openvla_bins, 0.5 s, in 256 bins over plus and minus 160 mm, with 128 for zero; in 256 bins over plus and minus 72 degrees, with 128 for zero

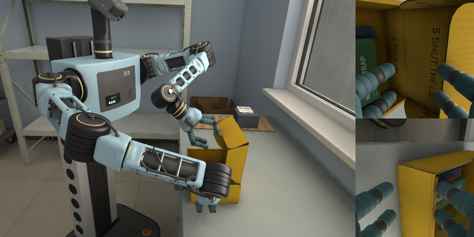R 80 230 736, -2 41 91, 1 -91 41, 46, tips 19 -31 131, 19 31 131, -19 31 131, -19 -31 131. L 116 67 833, 73 63 27, 68 -68 -27, 47, tips 19 33 131, 19 -30 131, -19 -30 131, -19 31 131. Base. Camera 1331, 3 -92 -38

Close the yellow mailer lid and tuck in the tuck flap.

128 128 128 128 128 128 71 128 128 128 128 128 128 128 128 128 128 128 128 124 73 105 127 114 162 102 128 128 128 128 124 128 128 125 128 128 131 128 128 128 128
